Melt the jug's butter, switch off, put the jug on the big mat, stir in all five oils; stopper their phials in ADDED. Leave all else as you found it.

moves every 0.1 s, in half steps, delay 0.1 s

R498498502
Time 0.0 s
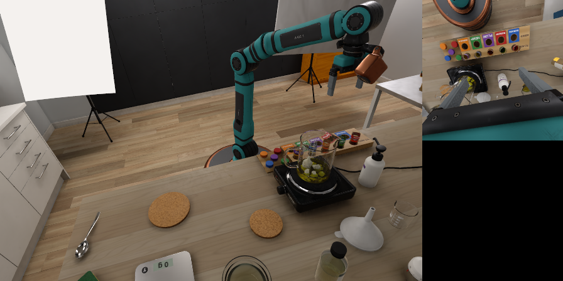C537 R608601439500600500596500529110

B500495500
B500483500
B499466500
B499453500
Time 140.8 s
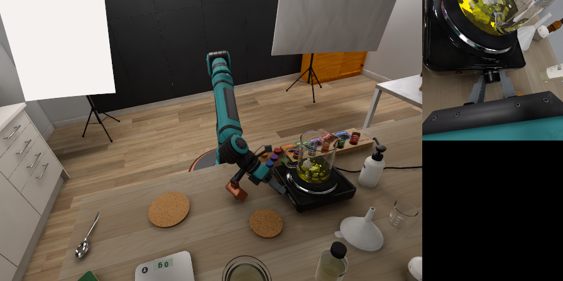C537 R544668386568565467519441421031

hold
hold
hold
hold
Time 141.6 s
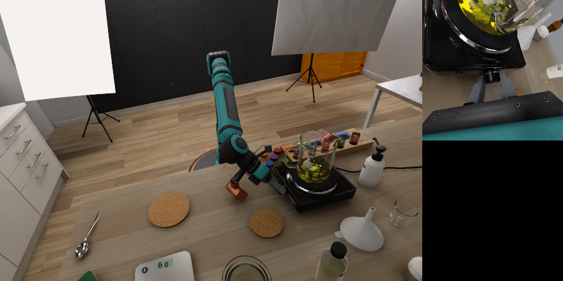C537 R544668386568565467519441421031

hold
hold
hold
hold
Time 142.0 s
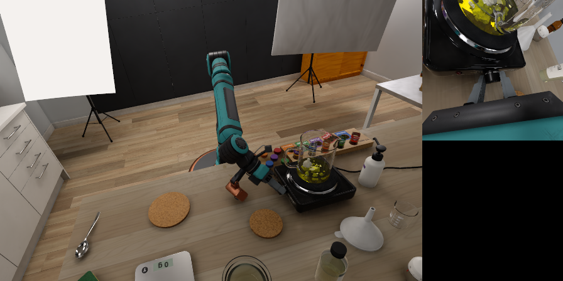C537 R544668386568565467519441421031

hold
hold
hold
hold
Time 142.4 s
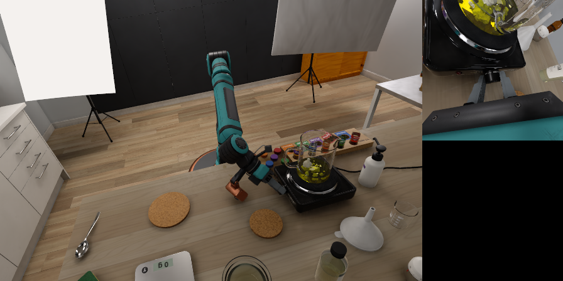C537 R544668386568565467519441421031

hold
hold
hold
hold
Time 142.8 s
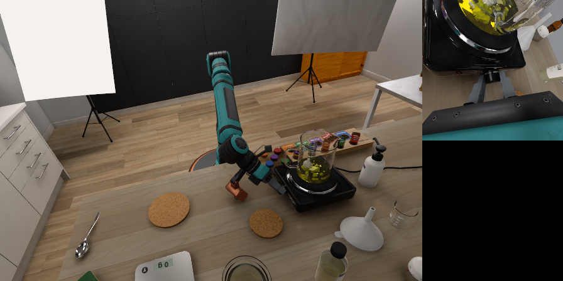C537 R544668386568565467519441421031

hold
hold
hold
hold
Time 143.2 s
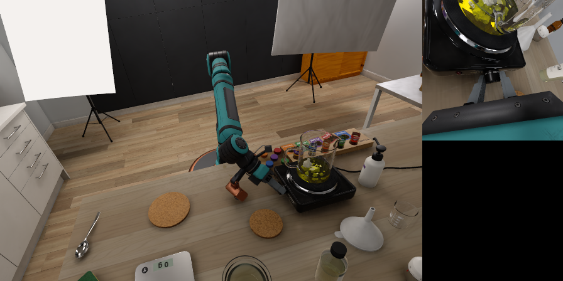C537 R544668386568565467519441421031

hold
hold
hold
hold
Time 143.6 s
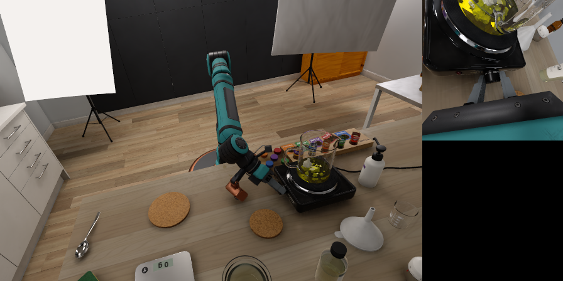C537 R544668386568565467519441421031

hold
hold
hold
hold
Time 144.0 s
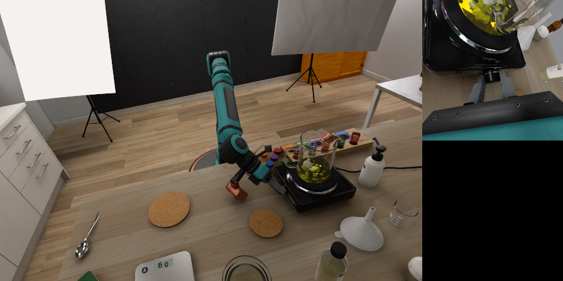C537 R544668386568565467519441421031

hold
hold
hold
hold
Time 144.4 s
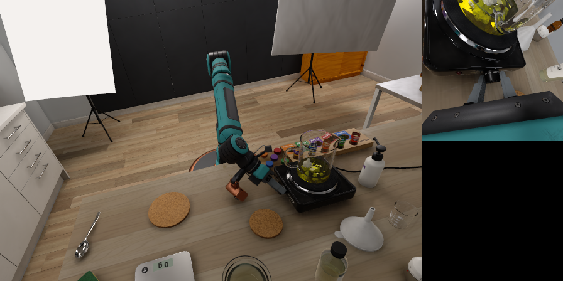C537 R544668386568565467519441421031

hold
hold
hold
hold
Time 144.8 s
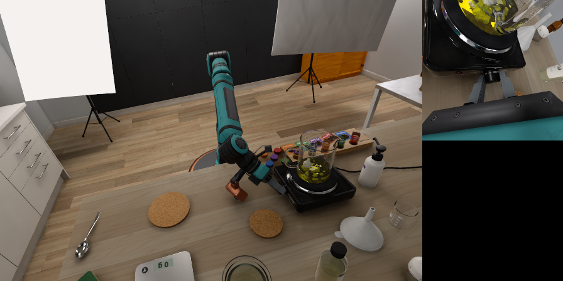C537 R544668386568565467519441421031

hold
hold
hold
hold
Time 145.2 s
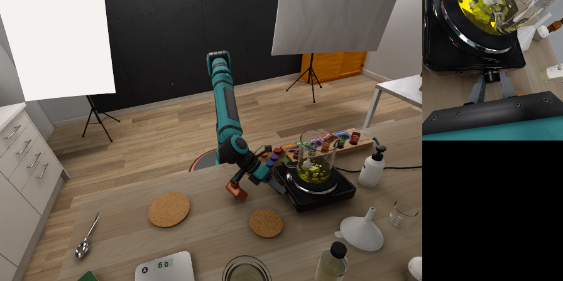C537 R544668386568565467519441421031

hold
hold
hold
hold
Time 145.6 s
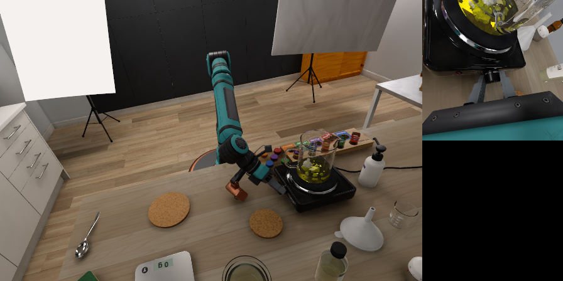C537 R544668386568565467519441421031

hold
hold
hold
hold
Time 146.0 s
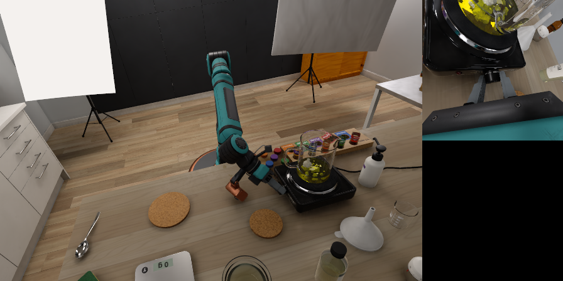C537 R544668386568565467519441421031

hold
hold
hold
hold
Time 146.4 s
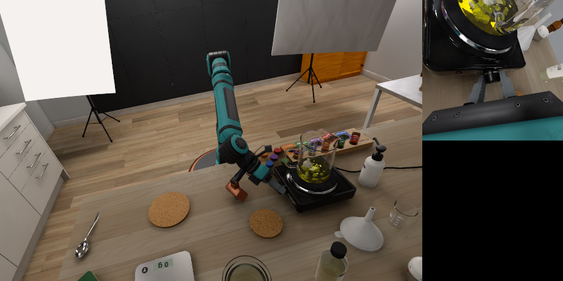C537 R544668386568565467519441421031

hold
hold
hold
hold
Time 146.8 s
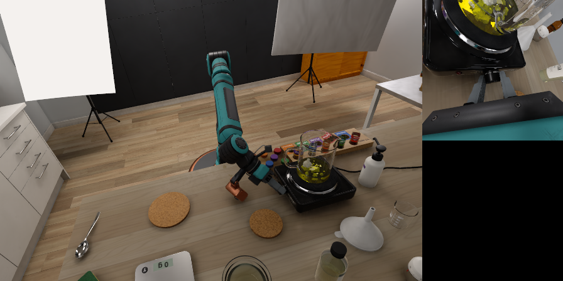C537 R544668386568565467519441421031

hold
hold
hold
hold
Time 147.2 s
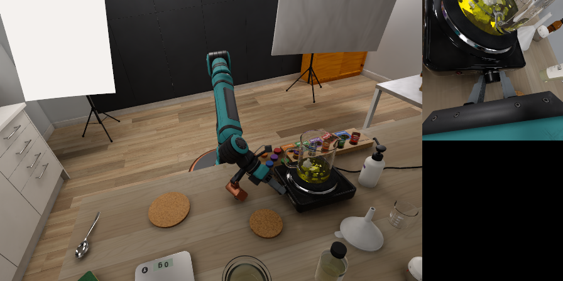C537 R544668386568565467519441421031

hold
hold
hold
hold
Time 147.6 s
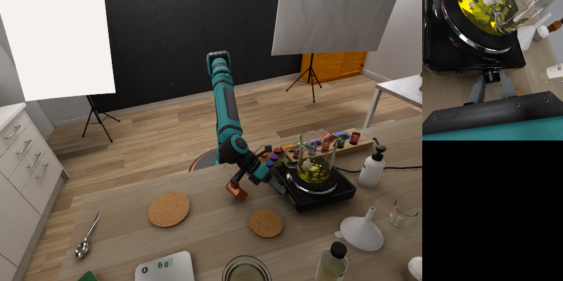C537 R544668386568565467519441421031

hold
hold
hold
hold
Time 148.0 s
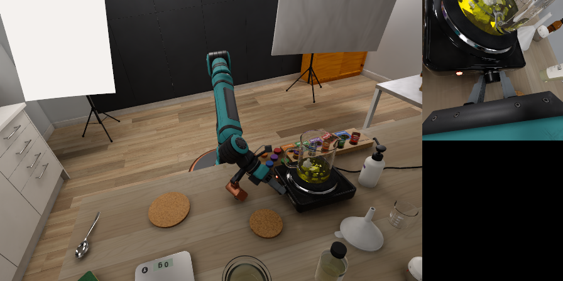C537 R544668386568565467519441421031

hold
hold
hold
hold
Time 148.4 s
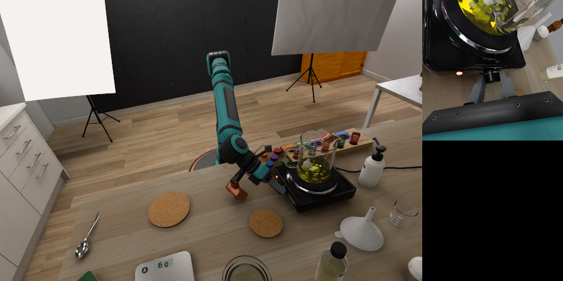C537 R544668386568565467519441421031

hold
hold
hold
hold
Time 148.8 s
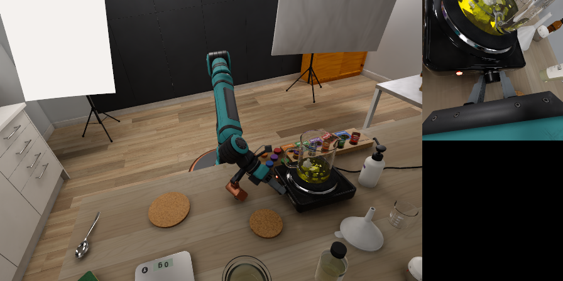C537 R544668386568565467519441421031

hold
hold
hold
hold
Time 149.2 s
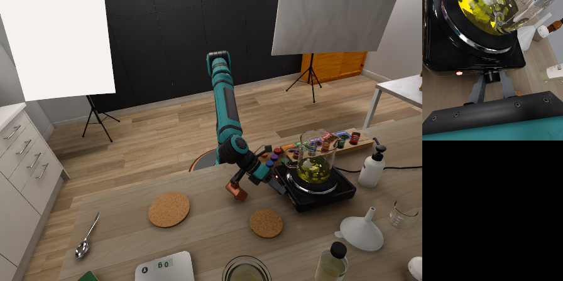C537 R544668386568565467519441421031

hold
hold
hold
hold
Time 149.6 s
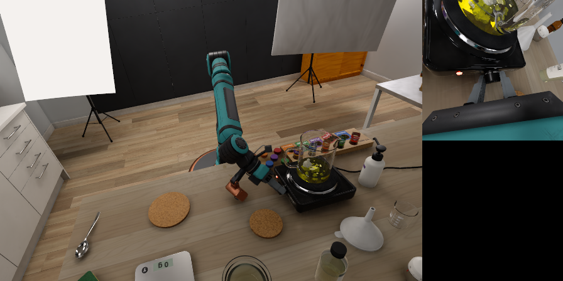C537 R544668386568565467519441421031

hold
hold
hold
hold
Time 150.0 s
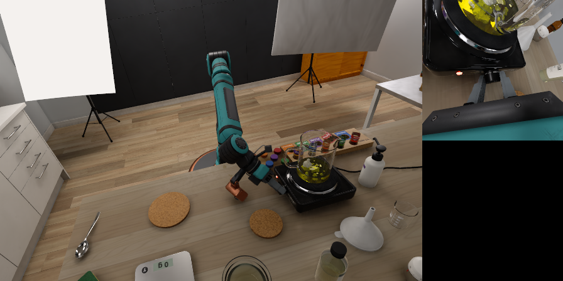C537 R544668386568565467519441421031

hold
hold
hold
hold
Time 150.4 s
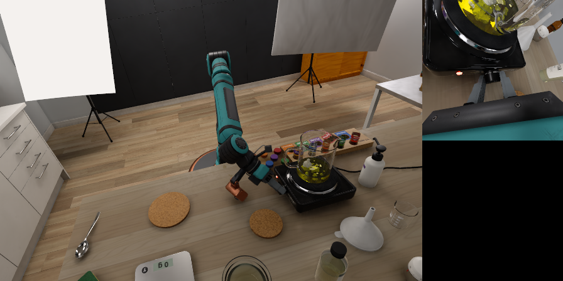C537 R544668386568565467519441421031

hold
hold
hold
hold
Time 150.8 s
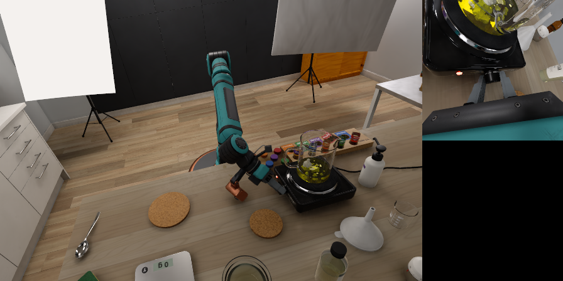C537 R544668386568565467519441421031

hold
hold
hold
hold
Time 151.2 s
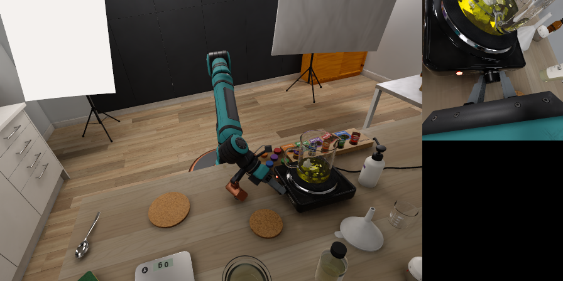C537 R544668386568565467519441421031

hold
hold
hold
hold
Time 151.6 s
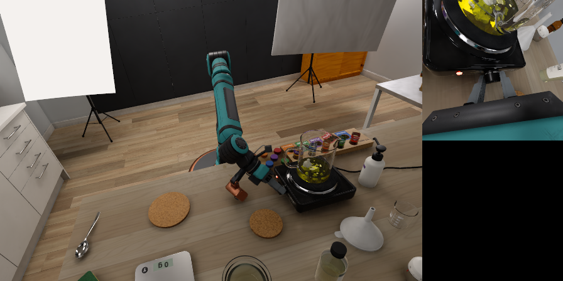C537 R544668386568565467519441421031

hold
hold
hold
hold
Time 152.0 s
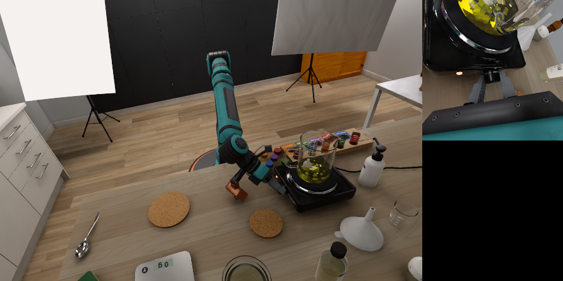C537 R544668386568565467519441421031

hold
hold
hold
hold
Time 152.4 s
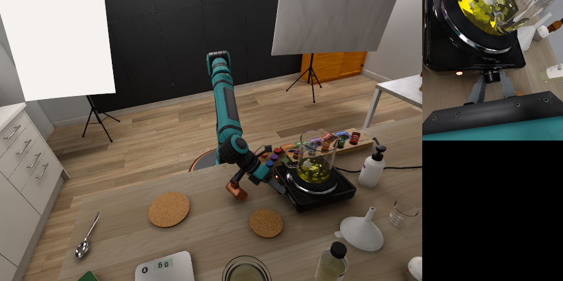C537 R544668386568565467519441421031

hold
hold
hold
hold
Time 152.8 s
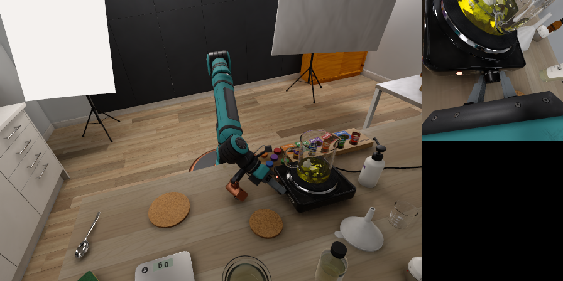C537 R544668386568565467519441421031

hold
hold
hold
hold
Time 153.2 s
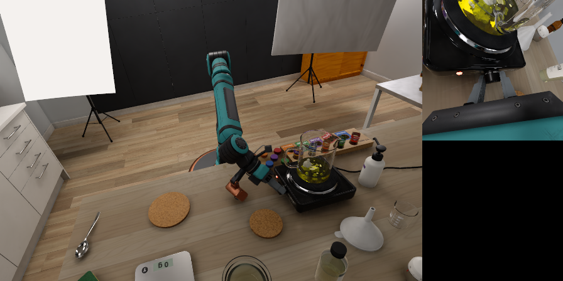C537 R544668386568565467519441421031

hold
hold
hold
hold
